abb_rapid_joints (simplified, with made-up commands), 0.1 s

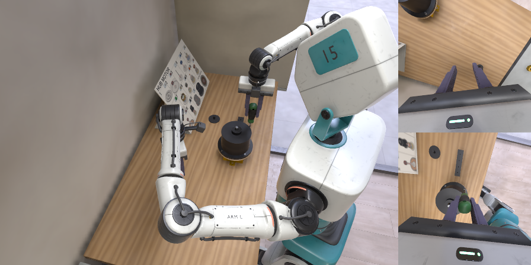R joints 136 39 -115 116 -56 82 134, 367 -152 233, 1 0 -100, -92 -39 -1, 32. L joints 115 44 -99 97 109 -97 103, 459 220 226, 0 0 -100, -77 64 0, 50. Torso joints 373. Base. Camera 54 625 1052, 40 -52 -75, -82 -57 -4
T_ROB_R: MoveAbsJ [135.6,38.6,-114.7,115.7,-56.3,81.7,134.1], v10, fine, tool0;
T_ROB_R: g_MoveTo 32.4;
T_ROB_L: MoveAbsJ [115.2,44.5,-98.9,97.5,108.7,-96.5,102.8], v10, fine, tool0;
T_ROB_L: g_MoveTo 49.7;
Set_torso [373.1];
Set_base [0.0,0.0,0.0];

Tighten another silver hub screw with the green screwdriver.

T_ROB_R: MoveAbsJ [135.6,38.5,-115.0,115.9,-56.5,81.4,135.5], v20, fine, tool0;
T_ROB_R: g_MoveTo 0.0;
T_ROB_L: MoveAbsJ [115.1,44.4,-99.0,97.3,108.8,-96.6,102.7], v10, fine, tool0;
